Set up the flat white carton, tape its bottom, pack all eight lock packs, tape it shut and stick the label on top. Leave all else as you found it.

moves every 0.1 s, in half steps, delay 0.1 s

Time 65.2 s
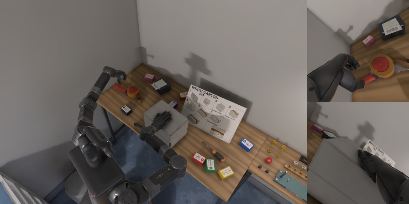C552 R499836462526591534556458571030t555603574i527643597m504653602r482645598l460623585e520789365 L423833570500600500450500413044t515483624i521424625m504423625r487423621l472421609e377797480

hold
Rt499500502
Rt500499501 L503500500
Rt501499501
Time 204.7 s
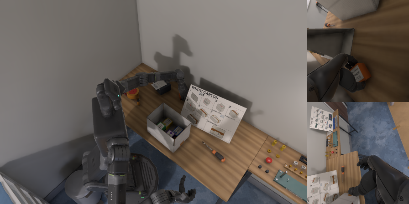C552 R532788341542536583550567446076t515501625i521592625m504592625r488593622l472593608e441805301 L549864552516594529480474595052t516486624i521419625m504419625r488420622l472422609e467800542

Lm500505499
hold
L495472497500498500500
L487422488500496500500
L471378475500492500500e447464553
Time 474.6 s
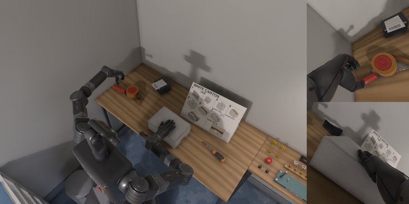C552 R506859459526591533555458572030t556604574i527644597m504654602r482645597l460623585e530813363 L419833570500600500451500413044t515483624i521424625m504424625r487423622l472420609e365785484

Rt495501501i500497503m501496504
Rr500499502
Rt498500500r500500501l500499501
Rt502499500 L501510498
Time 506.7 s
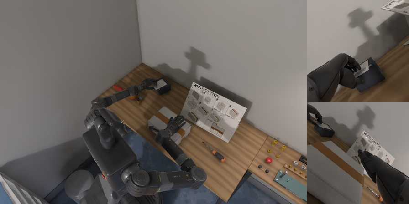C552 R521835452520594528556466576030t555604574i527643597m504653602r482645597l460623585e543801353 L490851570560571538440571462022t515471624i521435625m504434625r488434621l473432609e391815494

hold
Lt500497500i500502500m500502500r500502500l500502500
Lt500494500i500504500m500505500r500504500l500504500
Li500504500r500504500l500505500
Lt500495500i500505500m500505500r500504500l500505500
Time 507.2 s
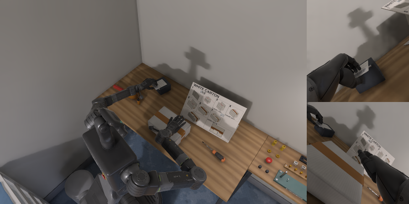C552 R521835451520594528555466576030t555604574i527643597m504653602r482645597l460623585e543801353 L490851570560571538440571462016t515468625i521437625m504438625r488437621l473435609e391815494

Lt500495500i500505500m500505500r500504500l500504500
Lt500495500i500505500m500505500r500504500l500505500
Lt500495500i500505500m500500499r500504500l500505500
Lt500498499i500501500m500502499r500505500l500505500
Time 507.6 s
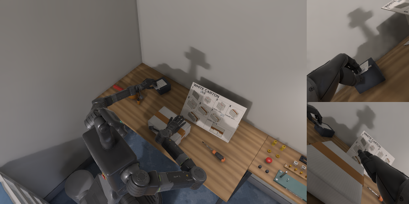C552 R521835451520594528555466576030t555604574i527643597m504653602r482645597l460623585e543801353 L490851570560571538440571462008t515465625i521442626m504441626r488441621l473440609e391815494

Lt500494498i500503499m500503499r500506500l500504500
Lt501493497i500504498
Li500504498r500501500
Li500504498m500503499r500502499l500501500
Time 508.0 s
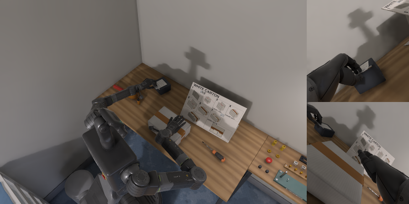C552 R521835451520594528556466576030t555604574i527643597m504653602r482645597l460623585e543801353 L490850570560571538440571462003t515461624i521443625m504442625r487446622l472446609e391815494

Lr500503499
Lt500495499i499505499m500504499
hold
Lt501493498i500506498m501504498
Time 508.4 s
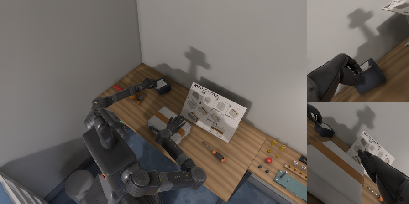C552 R521835451520594528556466576030t555604574i527643597m504653602r482645597l460623585e543801353 L491850570560570538440571462002t515460623i521444625m504443625r487446622l472446609e391815494

L498500499t501492498i500506498r501503499
L496494495m500505498
L495484494m500504498r501504498
L490476493i499507498m500505499l500501500
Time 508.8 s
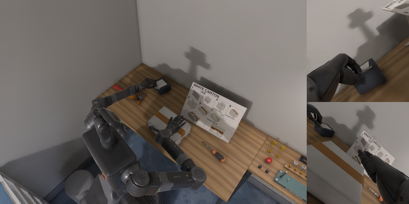C552 R521835452520594528556466576030t555604574i527643597m504653602r482645597l460623585e543801353 L490850570560571538440571462000t515458624i521444625m504444625r488446622l472446609e390814494

L485466490
L482456487t501493498i500506498m500503499r499500500l500501500
L485446487
L488438489
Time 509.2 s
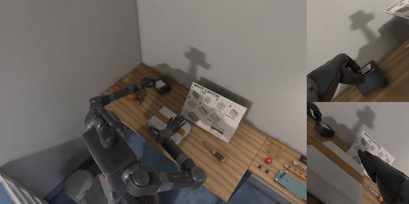C552 R521835451520594528555466576030t555604574i527643597m504653602r482645597l460623585e543801353 L488843568560571538440571462000t515458624i521446625m504446625r487449620l472447609e384810495

L490434490
L493426493
L495422494
L498420496
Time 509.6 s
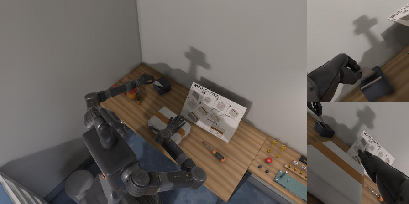C552 R521835452520594528556466576030t555604574i527643597m504653602r482645597l460623585e543801353 L486831567559571538440571462000t515458624i521446625m504446625r487448621l472447609e378801498

L498436496
L500462497
hold
Li499506498m500504499r501500500l500501500
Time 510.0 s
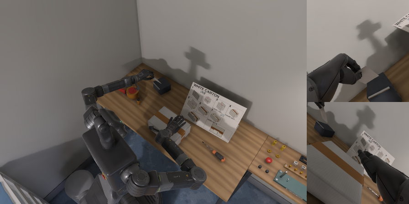C552 R521835451520594528556466576030t555604574i527643597m504653602r482645597l460623585e543801353 L486821567559571538440570462000t515458624i521446625m504446625r487448621l472447609e376794500

hold
L503494490501504498500
R505498493 L516480450501520496500
R509500487 L532462407500538493500
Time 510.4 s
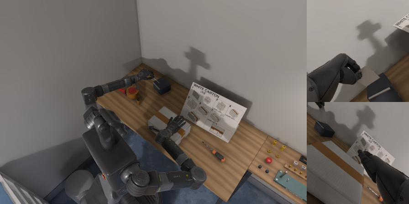C552 R521835452520594528556466576030t555604574i527643597m504653602r482645597l460623585e544801353 L486820566561570537440571463000t515458624i520446625m504447625r488448621l472448609e376793500

R513502482 L543452381498552489500
R514502480 L547454376498556489500
R514502483 L552460375498558489500
R515502486 L557464376499558487500
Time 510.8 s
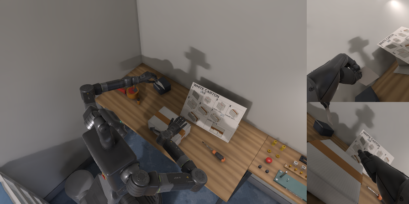C552 R524835449520594528555466576030t555604574i527643597m504653602r482645597l460623585e544801349 L495812543574566514436575483000t515458624i520447625m504447625r488448621l472448609e376786502

R515502486 L561472374498560486500
R513502485 L564482373498560486500
R513502485 L564492373498560489500
R513502485 L561502374498560489500
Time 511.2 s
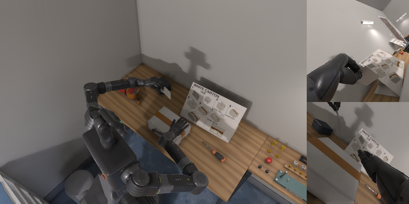C552 R526836447520594528556466576030t555604574i527643597m504653602r482645597l460623585e545801346 L505808522579560487440580504000t515458624i520447625m504447625r488448621l472448609e382788504

R513500485 L558512371499560487500
R514500483 L555524372499558487500
R512500484 L550536371498556489500
R512502484 L543540381498552489500m501504498l500501500
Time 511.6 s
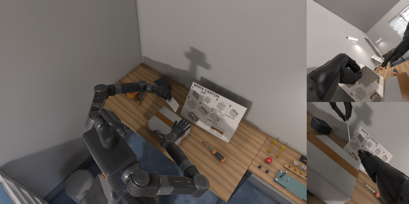C552 R529837444520594528555466576030t555604574i527643597m504653602r482645597l460623585e545800341 L518811493571553453454585527000t515458624i520447625m504447625r488448621l472448609e404796504

R508500489 L525530420499534492500
Re504492498 L510510463500516497500
hold
L497496500
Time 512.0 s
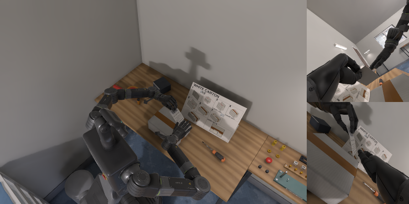C552 R531837442520594528556466576030t555604574i527643597m504653602r482645597l460623585e546800340 L522816479562550439464587535000t515458624i520447625m505447625r488448621l472449609e413800502

hold
hold
hold
R500500500
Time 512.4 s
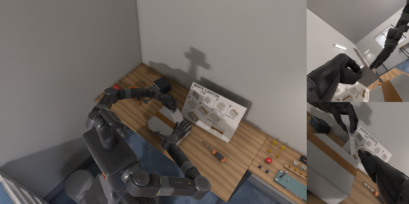C552 R531837442520594528555466576030t555604574i527643597m504653602r482645597l460623585e546799340 L522816480562550439464586535000t515458624i520447625m505447625r488448621l472449609e413800503

hold
hold
hold
R494500505 L496530502
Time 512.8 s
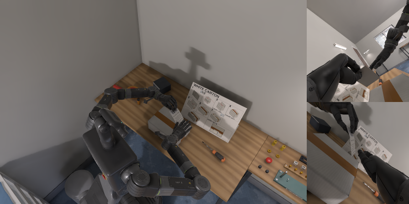C552 R531837443520594528556466576030t555604574i527643597m504653602r482645597l460623585e546799340 L522816480562550439464586535000t515458624i520447625m505447625r488448621l472449609e413800503

R487504511 L493560507
R484510516 L488574513
R482512519 L486564517
R475518524 L482554519
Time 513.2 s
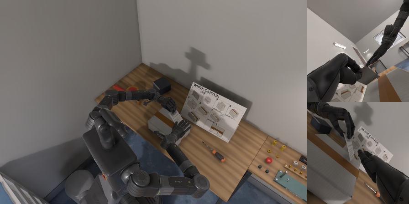C552 R529839445520594528556466576030t555604574i527643597m504653602r482645597l460623585e545801344 L521827482562550439464587535000t515458624i520447625m505447625r488448621l472449609e414805500

R466526530 L480548515
R457538536e477528553 L482538514
R455546539 L486534510
R462554536 L491522506
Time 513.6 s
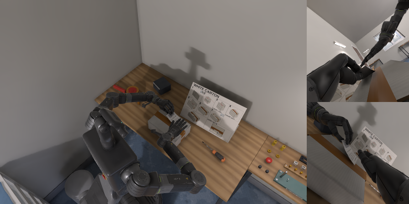C552 R522845452520594528556466576030t555604574i527643597m504653602r482645597l460623585e541807353 L517836485562550439464587535000t515458624i520447625m505447625r488448621l472449609e415808499

R470560528 L496514502
R481564516
R488560506e479526509 Li500506498m500505497
R494540501
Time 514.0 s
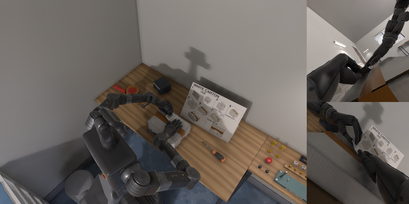C552 R517857457520594528556466576031t555604574i527644596m504654601r482645597l460623585e536813357 L517839486562550439464587535000t515458624i520447625m505447625r488448621l472449609e415809498

L500498497t501494498i500504498m500503498
Rr501499502l500498502 L500498497t500498499i500501499m500501499
Ri501496505m502496505 L500496497t501500500i500499500m500499500r500499500l500499500
Rm502495506r501497504l500498501 L498494499t500501500i500498500m500498500r500498500l500498500
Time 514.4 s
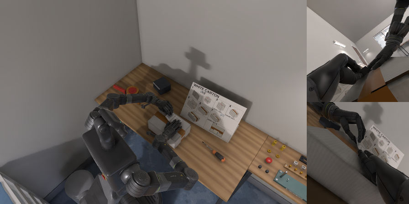C552 R517859458522593531555462574033t555604574i526647593m503657597r482648594l460624584e535814357 L517839486562550439464586535000t515459624i521447625m504447625r488448621l472449609e416809498

Ri502495506m502494507l500499500 L500492500t501502500i500498500m500498500r500497500l500497500
Rt501500501i502494507m502494508r501496505l500499501 L498494503t501503500i500497500m500497500r500497500l500497500
Ri502494507m502493508r501496505l501499501 L494496505t501506500i500494501m500494501r500494500l500494500
Ri502493508r501495506 L490498510t501507500r500494501l500491500
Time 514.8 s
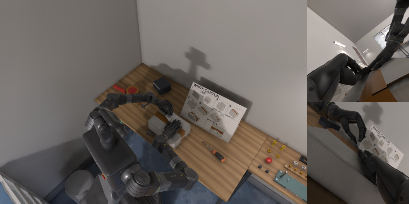C552 R517858458522592531555462574033t556604574i526646593m504657598r482647595l460623584e535814357 L516838486562550439464586535004t515463624i521444625m504444625r488445621l472446609e415808498

Ri502493508m502494507l500499502 L486496512t501506499r500495501l500492500
Ri501493508m502492509l499500500 L479496522m500498500l500494500
Ri500492509m501491509l499499501 L472490529t500503500i500498500m500498500r500497500l500496500
Ri499492509m499491509r499495506 L461470541t500504500i500496500m500496500r500496500l500496500
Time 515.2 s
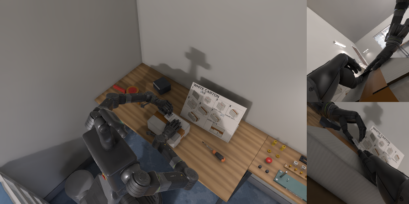C552 R516858458522592532554461575032t556604575i529645594m506656599r484647596l460623585e535814358 L515838487562550439464587535016t515470624i521439626m504439625r488439622l472437609e414808498

R503516492491502506500m497491509r498495506 L456446545t500502500
Ri498492508l500501500 L456424540t500499500
Rm498491509r498495505 L462418536
Rm498491509r498494505 L475440524
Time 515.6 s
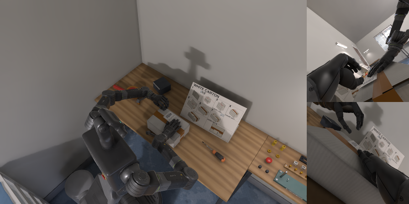C552 R516858459523592532554461575031t556604575i528644596m506654600r483645597l460623585e535814358 L505827496562550440464586535021t515472624i521436626m504435625r488435622l472433609e405801503

Ri498493508m497491510r498495504 L490474510
Ri498493508m497491510
Rr498494506
hold
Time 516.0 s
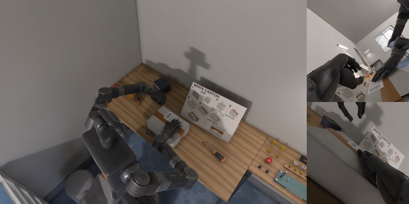C552 R516858459523592532553461575031t556604575i527644597m505654601r482644597l460623585e535814358 L503822499562550440464586535020t515471624i521435626m504435625r488435622l472433609e403799503

Rm497491510
hold
Rr499494506 L503500500
Ri499493507m497490509
Rm497490510
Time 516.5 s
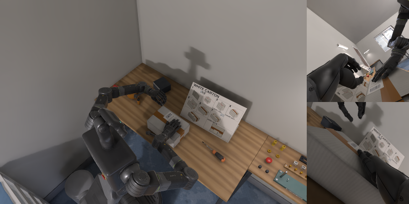C552 R516858459523592532553461575030t556604575i527643597m505654602r482644598l460623585e535814358 L503822499562550439464587535020t515471624i521435626m504435625r488435622l472433609e404799503

Rm497491509 L501500498
Rr500495506
R504520488m497491509
R504512488r500495506 L494490505
R503500490r499496504 L480476518
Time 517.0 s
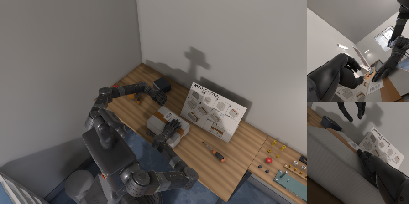C552 R516858459523592532553461575030t556604575i527643597m505654602r482644598l460623585e535814358 L503822499562550439464587535020t515471624i521435626m504435625r488435622l472433609e404799503

R496488495 L469466529
R484478506r499498503 L466464527
R469478519i499496504 L472470522
R454482536i500497502r501502498e477500560 L479478512
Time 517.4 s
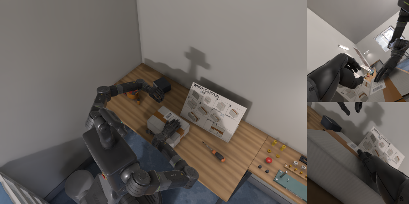C552 R514855459521593529555464576025t556604575i526638602m501648607r481642601l460623585e534813361 L498817504562550440464586535020t515471624i521435626m504435625r488435622l472433609e399796505

R451494544i501504496m501496503e470504562 L487488508
R456508540i501506494m502497502r501500500e468508551
R470524525r500504495e471514533
R482536512i500503497m503500500e478516516
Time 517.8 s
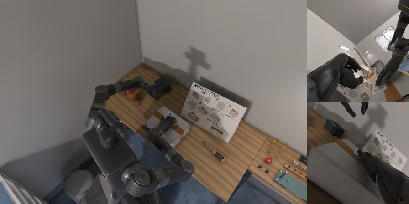C552 R506854466521594528555465576025t556604575i526641600m501646609r483641603l460623585e530814369 L496815506562550439464587535020t515471624i521435626m504435625r488435622l472433609e398795505

R490536503m504500500
R494526501m504498503
R497500500495498504500m505496504r501501499
R498464499i501499501m506496505r502497503
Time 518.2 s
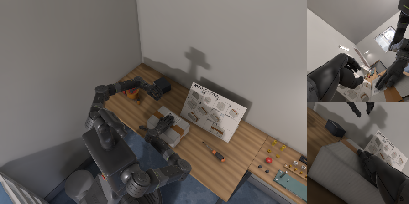C552 R504858468523593530556462574031t556604575i526645595m499654600r481646597l460623585e527816371 L496815505562550440464586535020t515471624i521435626m504435625r488435622l472433609e398795505

R498448499m506496505r502499499
R501460498m504499502r500501498
R501484496m500502498r500500499
hold
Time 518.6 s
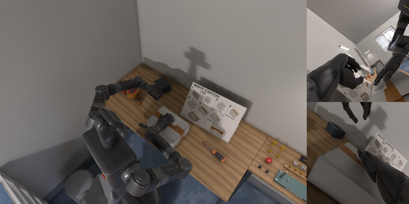C552 R504851469521594528556465575029t556604575i527644596m506651605r483642601l460623585e528814372 L496815506562550439464587535020t515471624i521435626m504435625r488435622l472433609e398795505

Rm498502498
Rm499501499r499505494
hold
hold
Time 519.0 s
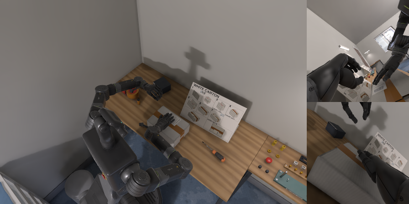C552 R504851469520594528556466576030t556604575i527644596m504653602r483642602l460623585e529814372 L496815506562550439464586535020t515471624i521435626m504435625r488435622l472433609e398795505

L498496496
hold
hold
hold
R519478457e528486468 L484494498t500506500i500495500m500495500r500495500l500494500
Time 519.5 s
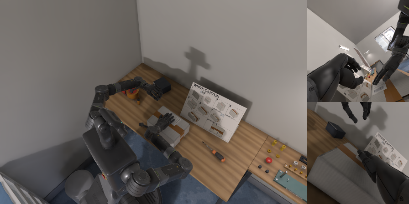C552 R504851468520594528556466576030t556604575i527644596m504653602r483642601l460623585e529814372 L496815506562550439464586535020t515471624i521435626m504435625r488435622l472433609e398795505

R537458414e550474430 L467490501t500511500i500489500m500489500r500490500l500489500
R549442383e563468402 L457486501t500516500i500485500m500486500r500489500l500485500
R548442382e555466396 L457484499t500517500i500483500m500483500r500486500l501483500
R548444385e548462392 L457488501t500518500i500483500m500484500r500485501l501486499
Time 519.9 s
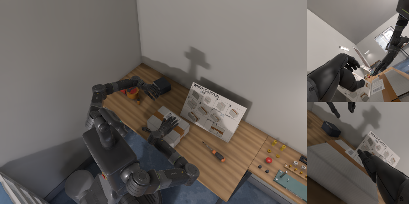C552 R512842450521594528556465575030t556604575i527644596m504653602r483642601l460623585e539809356 L489813506562550440464586535052t515486624i521420626m504420626r488422622l472416610e392793505

R547444386e540456386 L458486504t500518500i500483500m500482500r500482501l501488497
R547444386e533450378 L458488504t500517500i500484500m500482500r500479499l500490496
R548444385e524444370 L459488503t500514498i500489499m500485499r500482499l499487494
R549444383e511438361 L457488501i500493499r500490499l499492496
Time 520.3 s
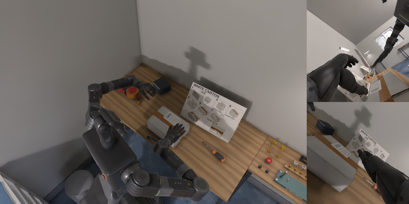C552 R520833432521594528556465576030t556604575i527644596m504653602r483642601l460623585e545802339 L481811507562550440464586535092t515506624i521400626m504400626r488400622l473403606e387790504

R548448392e500434362 L459488503t500504499i500496499m500496500r500496500l500495497
R534464428 L473490500l500498499
hold
R502498497
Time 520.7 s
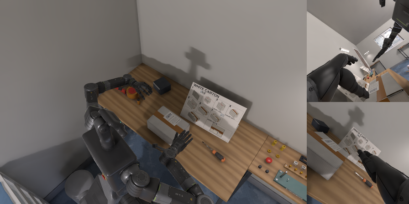C552 R528825414521594528556465576030t556604575i527644596m504653602r483642601l460623585e545790314 L475809508562550440464586535096t515512623i521395624m504393626r488393622l472396603e381788504

hold
hold
hold
hold
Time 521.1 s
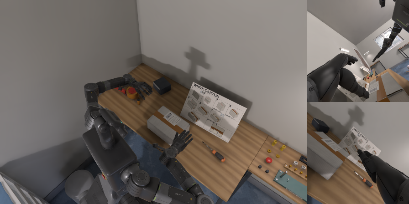C552 R528825415521594528556466576030t556604575i527644596m504653602r483642601l460623585e545790314 L475810508562550439464587535096t515512623i521395624m504393626r488393622l472396602e381788504

L500498497
hold
hold
hold
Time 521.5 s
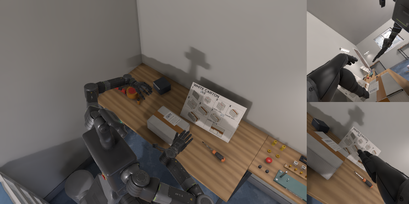C552 R528825415521594528556466576030t556604575i527644596m504653602r483642601l460623585e545790314 L475810508562550439464587535096t515512623i521395624m504393626r488393622l472396602e381788504

hold
hold
hold
hold
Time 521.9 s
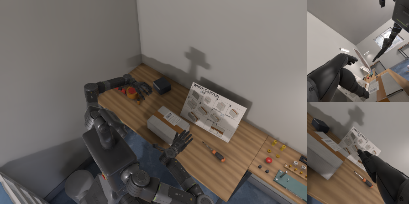C552 R528825415521594528556466576030t556604575i527644596m504653602r483642601l460623585e545790314 L475810508562550439464586535096t515512623i521395624m504393626r488393622l472396602e381788504

done
